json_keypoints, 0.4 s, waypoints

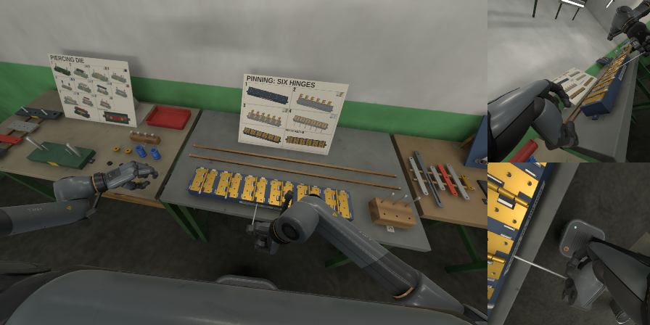R 294 5 53, 16 83 -53, -29 -47 -83, 0, tips 17 35 107, 25 54 109, 6 45 64, -14 42 56. L 438 370 95, 37 -52 -77, -45 63 -64, 15, tips 17 -24 108, 26 -68 109, 6 -44 75, -13 -40 67. Base. Head 6 54. Camera 123 8 677, 59 6 -81, 10 -99 0
{"right": {"points": [275.1, -95.5, 116.6, 296.9, 9.4, 61.6, 291.1, 0.0, 45.0], "thumb": [17.1, 34.9, 107.1], "index": [24.6, 54.0, 109.0], "middle": [5.6, 44.8, 64.2], "ring": [-13.5, 42.4, 56.2]}, "left": {"points": [394.0, 431.7, 187.2, 430.6, 380.8, 83.4, 446.4, 358.8, 105.7], "thumb": [16.9, -24.4, 107.8], "index": [25.9, -68.0, 109.3], "middle": [5.6, -43.9, 74.6], "ring": [-13.1, -40.2, 66.5]}, "base": [0.0, 0.0, 0.000], "head": [0.100, 0.940]}

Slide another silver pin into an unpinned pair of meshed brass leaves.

{"right": {"points": [281.6, -82.6, 115.6, 301.2, 20.1, 55.8, 296.3, 9.6, 39.5], "thumb": [18.2, 41.3, 104.4], "index": [24.6, 47.0, 104.7], "middle": [5.6, 44.8, 64.1], "ring": [-13.4, 42.5, 56.2]}, "left": {"points": [394.1, 431.6, 187.2, 430.6, 380.8, 83.3, 446.6, 358.4, 106.0], "thumb": [16.9, -23.7, 108.6], "index": [25.8, -68.1, 109.3], "middle": [5.6, -44.3, 74.3], "ring": [-13.3, -40.2, 66.6]}, "base": [0.1, 0.0, 0.000], "head": [0.103, 0.940]}
